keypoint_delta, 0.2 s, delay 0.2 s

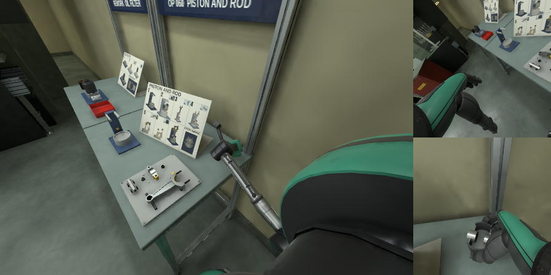R 115 529 550, -21 77 61, 95 0 32, 66, tips 16 7 125, 21 88 125, 4 88 125, -13 83 122, -27 83 109. L -436 269 90, 0 100 0, 54 0 -84, 96, tips 15 12 123, 21 -106 124, 4 -106 125, -13 -107 122, -28 -104 102. Base. Camera 581, 1 65 76, 100 -2 0

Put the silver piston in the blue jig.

R439442472514501506487501495t502537493i499478498m501485498r500495500l500500500 L500500499 B500500500
